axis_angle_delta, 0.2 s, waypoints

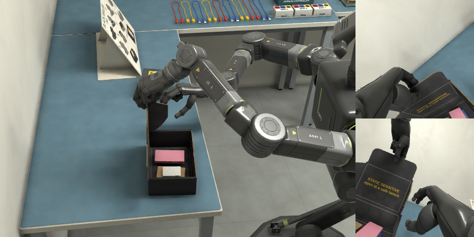R 588 -136 154, 66 31 -69, 73 -5 68, 50, tips 15 14 124, 24 79 125, 7 80 126, -10 40 66, -21 39 59. L 664 -5 283, 14 1 -99, -99 -1 -14, 2, tips 15 -40 123, 25 -57 125, 6 -57 124, -10 -43 55, -22 -42 51. Base. Camera 629 1132 1175, -4 -77 -64, -100 4 1

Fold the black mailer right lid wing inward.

right position: -0.5 -0.1 2.7; rotation: -0.58 0.81 0.00 3.6; gripper: 4.0; thumb: 0.0 0.5 0.0; index: 0.0 -0.5 0.0; middle: 0.0 -0.5 0.0; ring: 0.0 0.1 0.0; little: 0.0 0.0 0.0
left position: 0.0 1.9 4.2; rotation: -0.77 -0.17 -0.62 1.6; gripper: 3.0; thumb: 0.0 1.9 0.0; index: -0.1 -1.5 0.0; middle: 0.0 -1.5 0.1; ring: 0.0 0.2 0.4; little: 0.0 0.1 0.3
base: 0.0 0.0 0.0
